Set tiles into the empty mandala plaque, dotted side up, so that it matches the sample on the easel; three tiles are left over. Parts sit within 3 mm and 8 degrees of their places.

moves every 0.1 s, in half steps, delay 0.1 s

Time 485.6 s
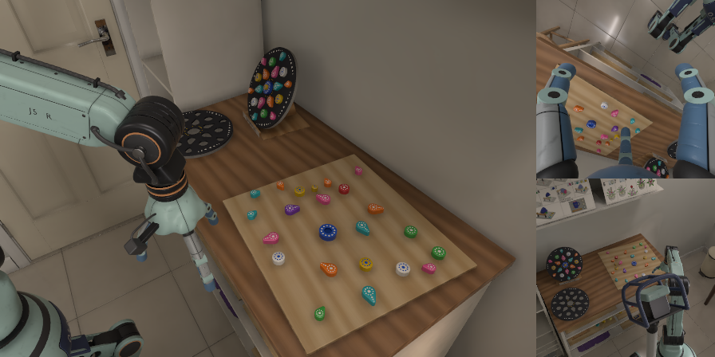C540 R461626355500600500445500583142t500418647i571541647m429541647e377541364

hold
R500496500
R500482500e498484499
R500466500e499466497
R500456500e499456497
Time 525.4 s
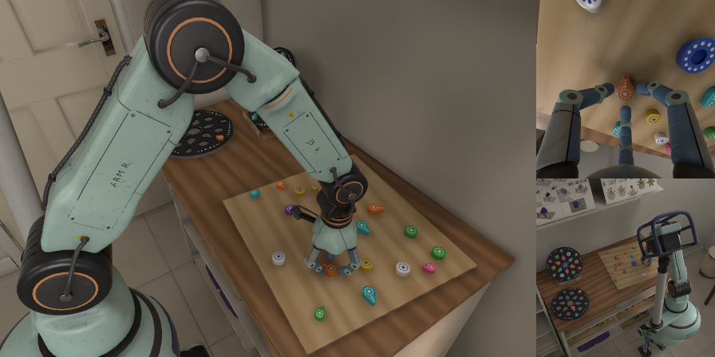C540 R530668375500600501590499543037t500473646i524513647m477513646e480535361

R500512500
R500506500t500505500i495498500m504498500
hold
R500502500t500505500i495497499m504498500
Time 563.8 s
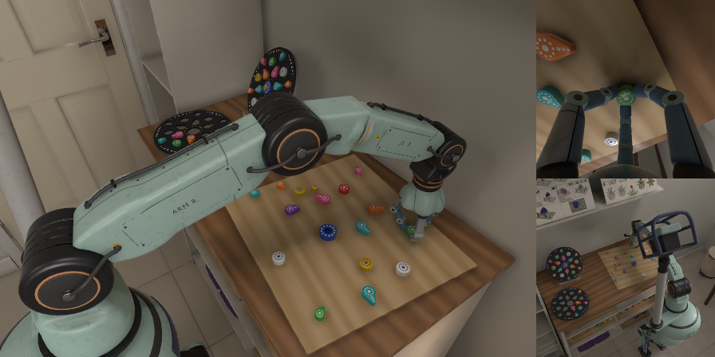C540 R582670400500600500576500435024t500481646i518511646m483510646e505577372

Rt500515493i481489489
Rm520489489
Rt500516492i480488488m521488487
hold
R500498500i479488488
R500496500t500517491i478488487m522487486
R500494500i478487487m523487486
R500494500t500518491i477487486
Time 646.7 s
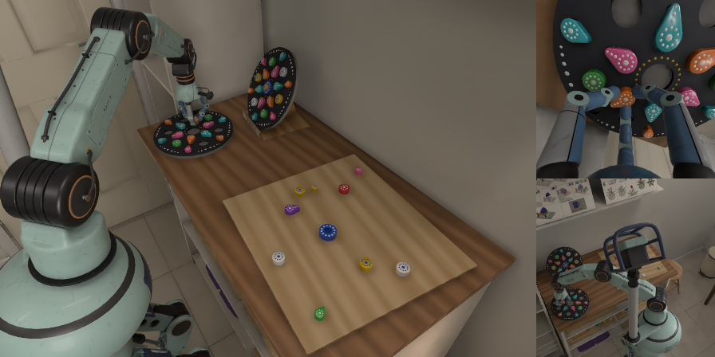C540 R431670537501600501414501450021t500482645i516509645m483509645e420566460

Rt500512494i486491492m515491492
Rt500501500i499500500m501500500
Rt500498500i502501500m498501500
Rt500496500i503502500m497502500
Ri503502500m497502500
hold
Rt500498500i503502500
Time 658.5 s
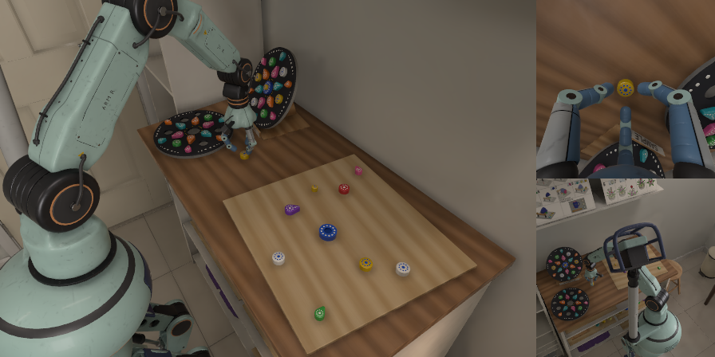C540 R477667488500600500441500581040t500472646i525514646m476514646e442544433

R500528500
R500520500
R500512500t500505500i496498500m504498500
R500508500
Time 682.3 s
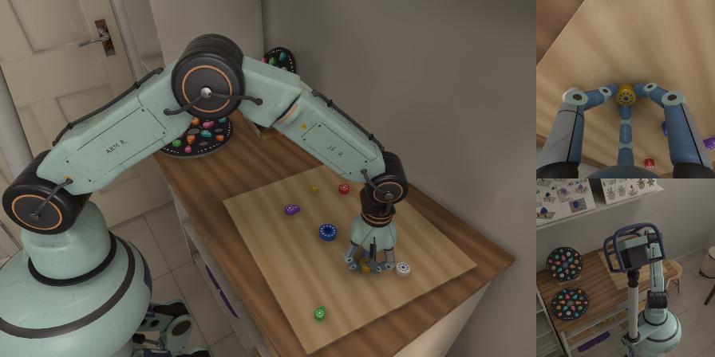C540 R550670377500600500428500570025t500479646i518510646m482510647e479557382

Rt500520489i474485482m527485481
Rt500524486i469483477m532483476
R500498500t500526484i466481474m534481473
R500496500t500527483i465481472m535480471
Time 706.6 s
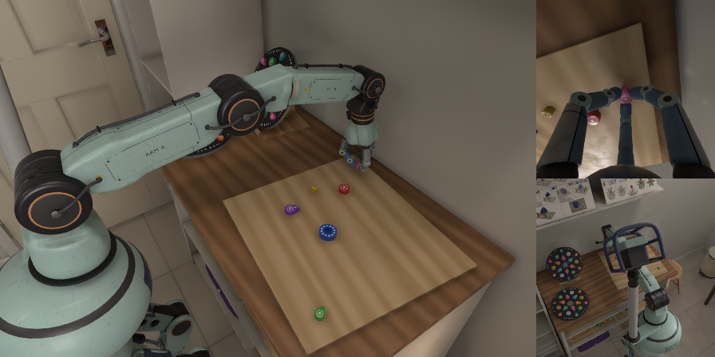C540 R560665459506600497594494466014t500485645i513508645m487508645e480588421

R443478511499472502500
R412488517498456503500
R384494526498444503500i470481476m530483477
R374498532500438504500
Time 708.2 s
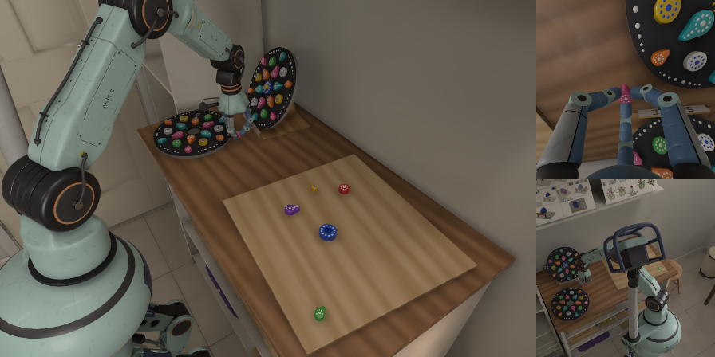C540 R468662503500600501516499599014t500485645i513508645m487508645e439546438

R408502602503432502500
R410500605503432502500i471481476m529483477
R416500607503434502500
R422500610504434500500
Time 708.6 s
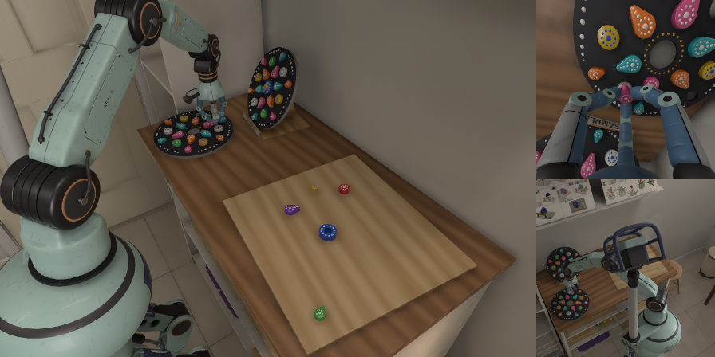C540 R446662528497600502460497592014t500485645i513508645m487508645e428557452

R429502609506436501500
R438502601506442501500
R455508580504454500500
R471516555504470500500
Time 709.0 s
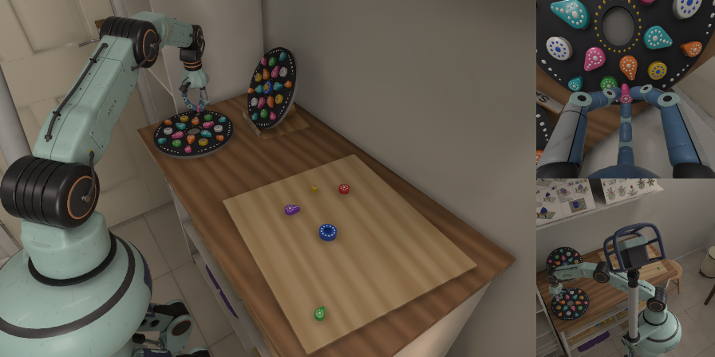C540 R433662549496600503426495567014t500485645i513508645m487508645e420577464

R487518527503486499500
R497514510502496501500
R499508502
hold
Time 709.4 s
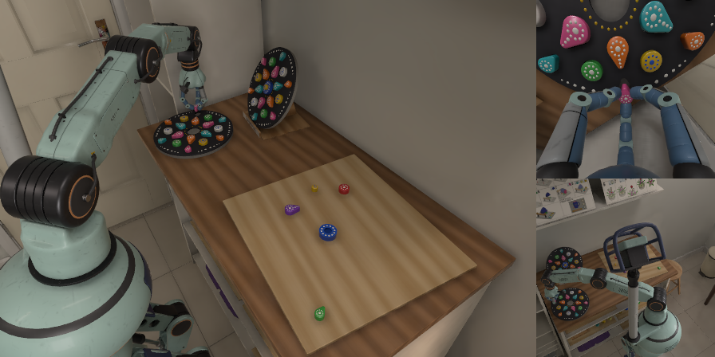C540 R431666553495600504421494561014t500485645i513508645m487508645e419583466

hold
hold
hold
R500506500498498496500
R500512500496498495500
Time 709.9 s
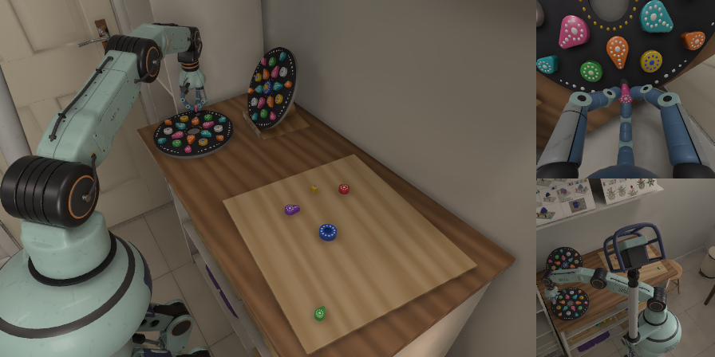C540 R431666553495600504421494561014t500485645i513508645m487508645e419584467

R499514502496498495500
R499514502
R500512500
R500508500
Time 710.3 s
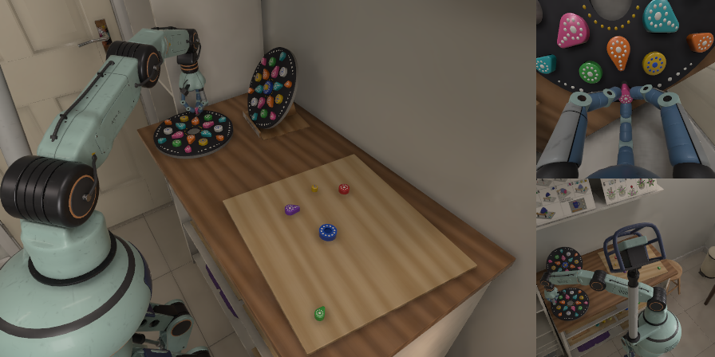C540 R431669553498600502420497560014t500485645i513508645m487508645e418588468

R500506500
R500506500
hold
hold
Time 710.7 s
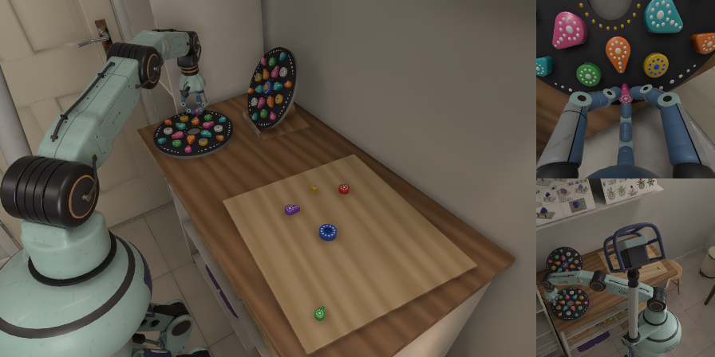C540 R431670553498600502420497560014t500485645i513508645m487508645e418588468

hold
Rt500513494i484489490m516491491
Rt500499500i499500500m501500500
Rt500498500i502501500m498501500
Rt500496500i503502500m497502500
Rm497501499
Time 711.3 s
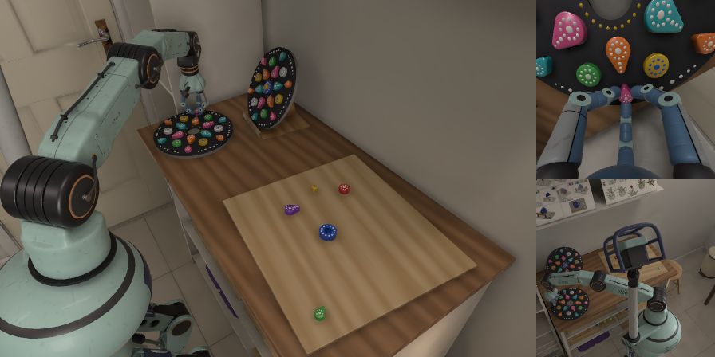C540 R431670553498600502420497560018t500483646i515509646m486509646e418588468

Rt500497500
hold
Rt500498500i501500500
R500496500t500498500
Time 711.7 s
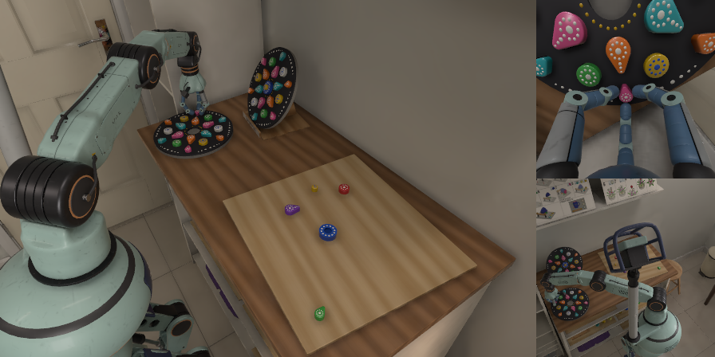C540 R431670553498600502420497560023t500480645i517510646m483510645e418588468

R500486500
R501474498t500487501i511507500m489506501
R502466492t500487501i512507500m488507501
R509468473t500489501i511507501m489506501
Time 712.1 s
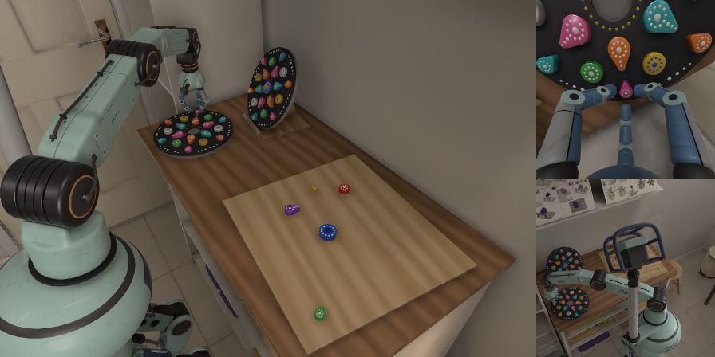C540 R431665552498600502420497560041t500470646i524514646m476514646e418584467

R519476446500502500500
R529486417t500498500
R538494393497504501500
R544498378497504501500
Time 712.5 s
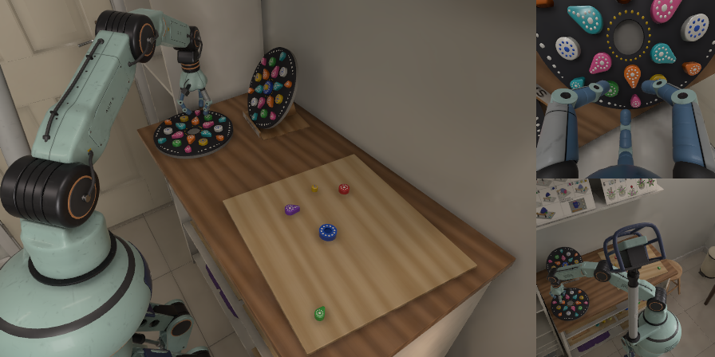C540 R437662536498600502422497562053t500466646i530517647m471517646e423562457

R545500372
R546500370498502499500
R548500371498504499500
R549500376497504501500
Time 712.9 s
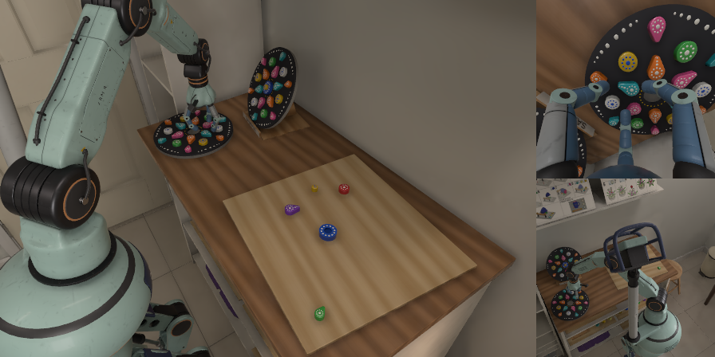C540 R447662508498600503423497564053t500465646i530517647m471517646e429544441

R551502377496504500500
R553502378
R556500378498504499500
R558500377498504499500
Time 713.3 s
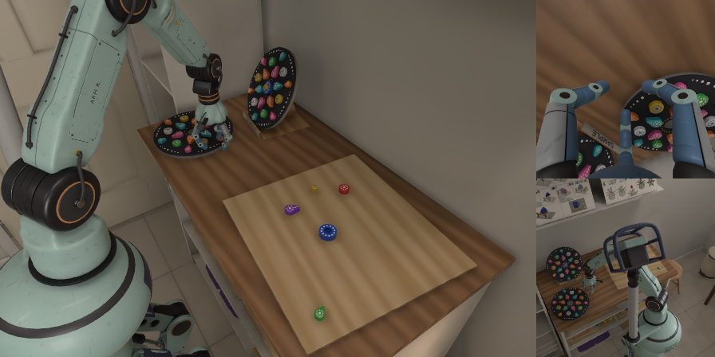C540 R457662485499600502424498565053t500465646i530518647m470517646e433537431

R560500382497504501500
R562500383496504500500
R566500383
R569500383498502499500
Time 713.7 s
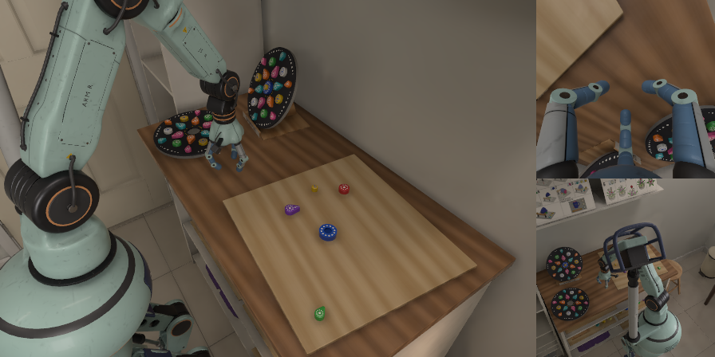C540 R472662456499600501427498568053t500465646i530518647m470517646e438530415

R573500387498504499500
R575500393497504498500
R581500394497504498500
R588500398498504499500
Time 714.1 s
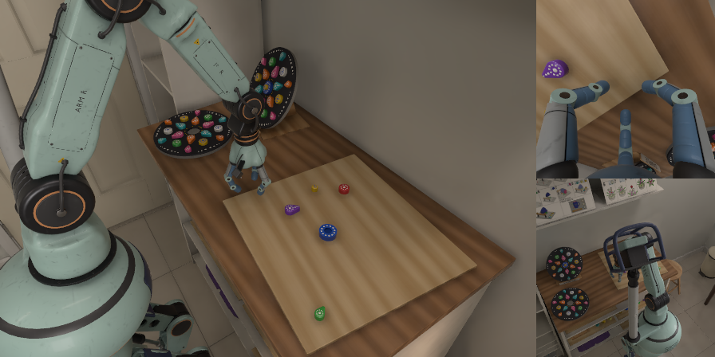C540 R488662432499600501428499570053t500465646i530518647m470517646e444529405

R595500402498504499500
R601502408
R605502417498504499500
R608500430
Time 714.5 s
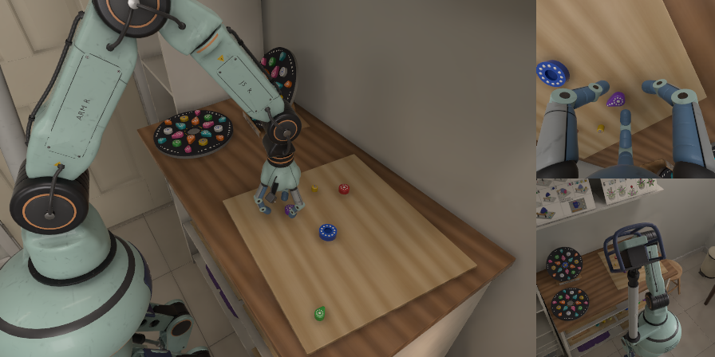C540 R509662411499600501430498572053t500465646i530518647m470517646e454533397

R612500444497504498500
R595506462
R570514478499502497500
R543518490
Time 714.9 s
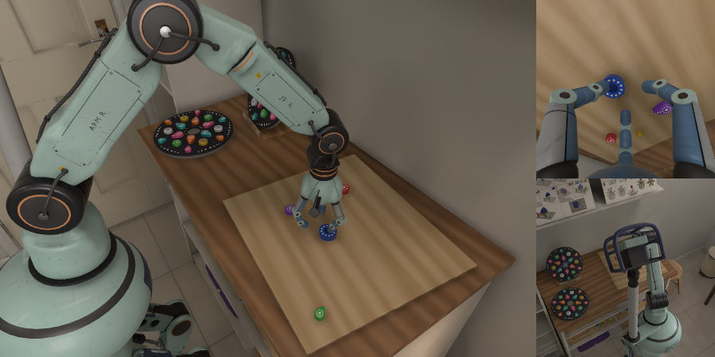C540 R529663402499600500432499573053t500465646i530518647m470517646e465542394

R520518497
R507512499
R502504501
hold
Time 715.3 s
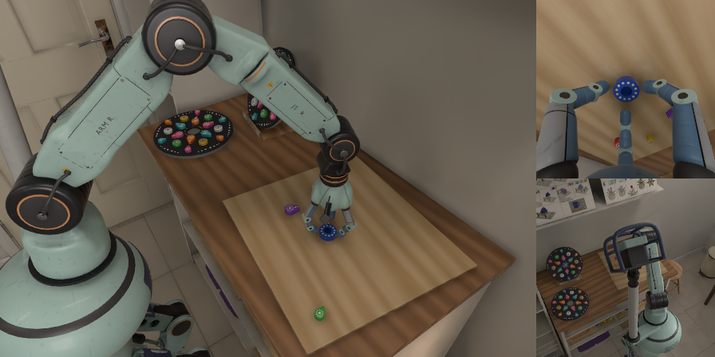C540 R532666402500600500432500573053t500465646i530518647m470517646e468544394

hold
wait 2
R498508499
R498516499
R499520502
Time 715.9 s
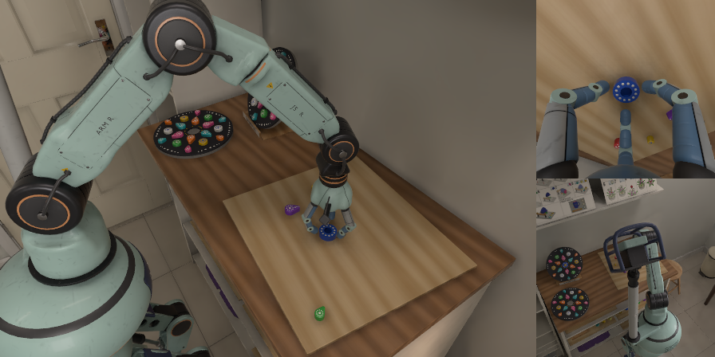C540 R532667402500600500432500573053t500465646i530518647m470517646e468545394

R499518502
R500512500
R500506500t500504500i495497500m504498500
hold
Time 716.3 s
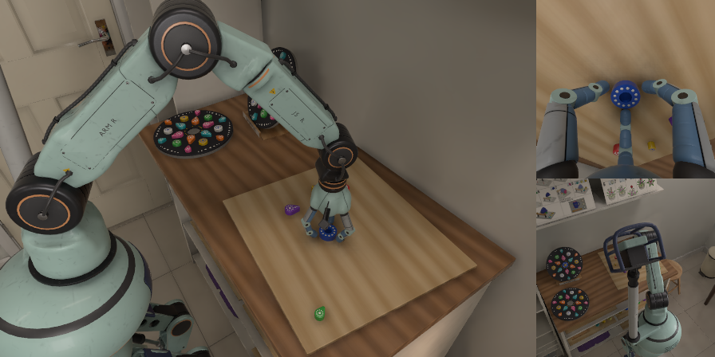C540 R532670402500600500432500573053t500465646i530518647m471517646e469546394

R500502500t500504500
Rt500504500i496497499m504498500
Rt500504500i497498500
Rt500507498i489494496m509494497
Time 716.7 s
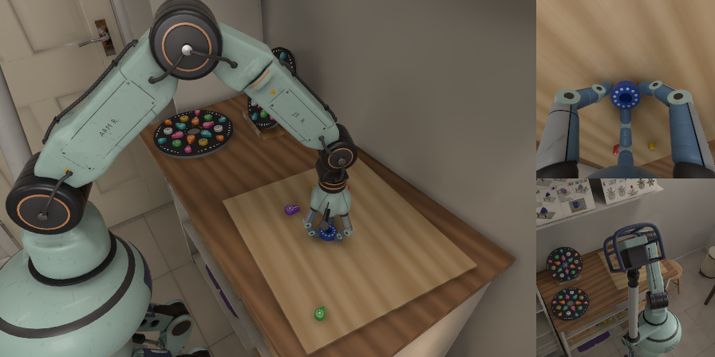C540 R532670402500600500432500573042t500471646i525514647m475515646e469546394

Rt500519492i475486487m524486488
Rt500528485i464479475m535480476
Rt500525487i469482479m532482480
Rt500522489i472483483m528484483
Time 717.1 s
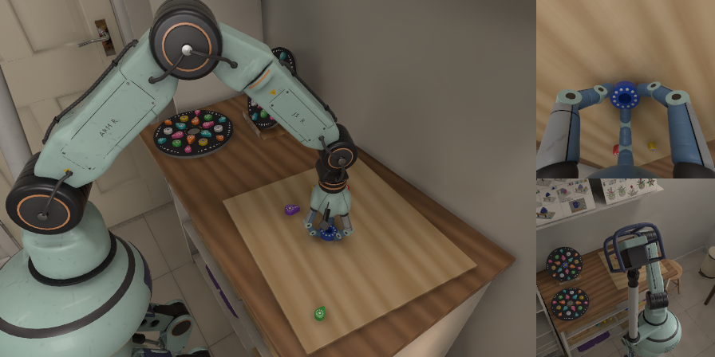C540 R532670402500600500432500573037t500473646i522513646m477513645e469546394

Rt500521490i473483483m527484484
hold
R500496500t500522490i472483483m528484483
R500494500
R500494500
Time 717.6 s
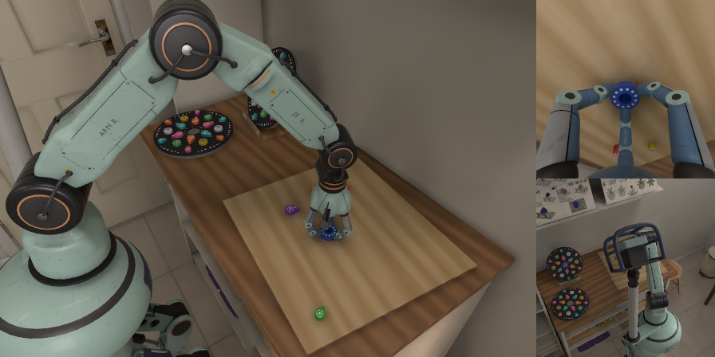C540 R532670402500600500432500573037t500473645i522513646m477513646e469546394

R500490500
R500484500
R499480502
R494474506
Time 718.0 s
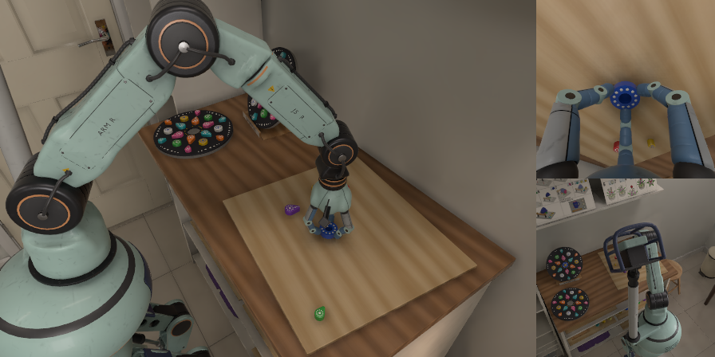C540 R532668402500600500432500573037t500473645i522513646m477513646e468545394

R486470517
R468478540500502500500
R448488563
R433494582499504502500
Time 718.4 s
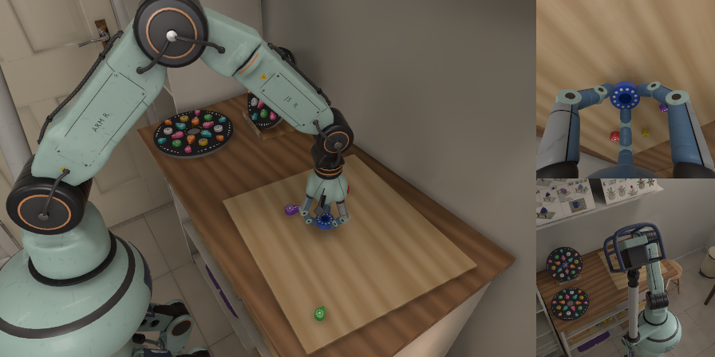C540 R527662408501600500433500574037t500473645i522513646m477513646e462539397

R422498594
R417500598500504500500
R415500601502504501500
R418500600502504501500i473482482
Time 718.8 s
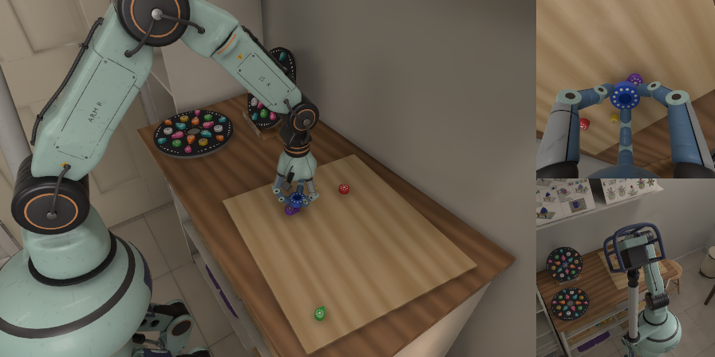C540 R509662428501600499435501576037t500473645i522513646m477513646e453535406

R417502602502504501500
R415500601502504501500
R416500599502504501500
R418500600502504501500
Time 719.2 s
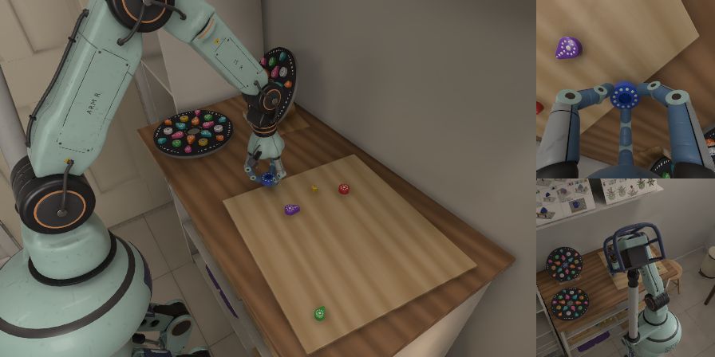C540 R491662451501600500437501578037t500473645i522513646m477514645e445534415

R418500600501504503500
R418500600501504503500
R417500602502504501500
R417500602502504501500
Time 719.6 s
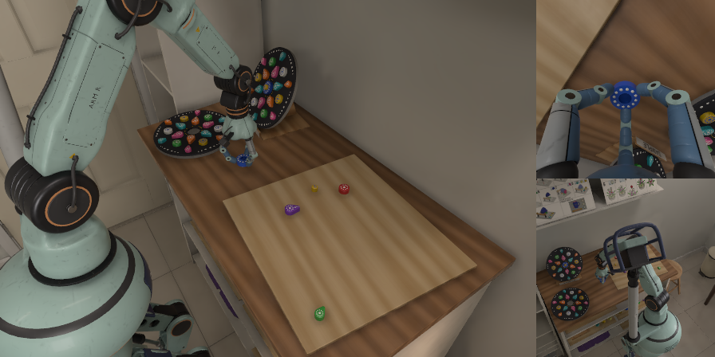C540 R473662472500600500440501580037t500473645i522513646m477514645e438535425

R418500600502504501500i471482482m528482483
R417500602502504501500
R417500602502504501500
R419500599502504501500
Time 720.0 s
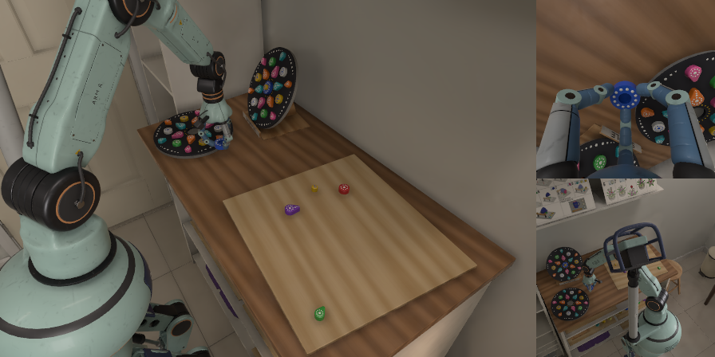C540 R455662495501600500442501582037t500473645i522513646m477513645e431540436

R419500599502504501500
R422502594500504500500
R428504586500504500500
R447508564
